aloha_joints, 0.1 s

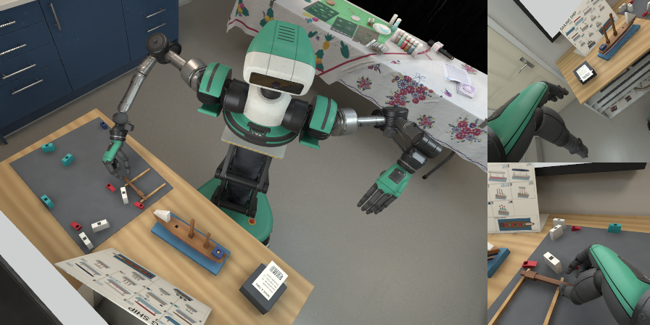R joints 95 124 -118 116 132 -18 -11, 342 -460 59, 30 57 -76, 89 -45 1, 10, tips 15 29 124, 15 65 126, 7 43 74, -10 40 66, -22 39 59. L joints 92 118 -50 120 124 -84 -18, 297 411 364, 0 0 -100, -87 49 0, 96, tips 15 12 123, 21 -106 124, 4 -106 125, -13 -107 122, -28 -104 102. Torso joints 244. Base. Camera 894 -8 1146, -59 -1 -81, -25 95 17
[1.614, 2.056, -0.876, 2.092, 2.165, -1.472, -0.320, 1.00, 0.015, 0.012, 0.123, 0.021, -0.106, 0.124, 0.004, -0.106, 0.125, -0.013, -0.107, 0.122, -0.028, -0.104, 0.102, 1.656, 2.171, -2.065, 2.023, 2.301, -0.322, -0.193, 0.10, 0.015, 0.029, 0.124, 0.015, 0.065, 0.126, 0.007, 0.043, 0.074, -0.010, 0.040, 0.066, -0.022, 0.039, 0.059, 0.244, 0.000, 0.000, 0.000]

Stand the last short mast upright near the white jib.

[1.614, 2.056, -0.876, 2.092, 2.165, -1.472, -0.321, 1.00, 0.015, 0.012, 0.123, 0.021, -0.106, 0.124, 0.004, -0.106, 0.125, -0.013, -0.107, 0.122, -0.028, -0.104, 0.102, 1.660, 2.166, -2.079, 2.017, 2.302, -0.312, -0.195, 0.10, 0.015, 0.029, 0.124, 0.015, 0.065, 0.126, 0.007, 0.043, 0.074, -0.010, 0.040, 0.065, -0.021, 0.039, 0.059, 0.244, 0.000, 0.000, 0.000]
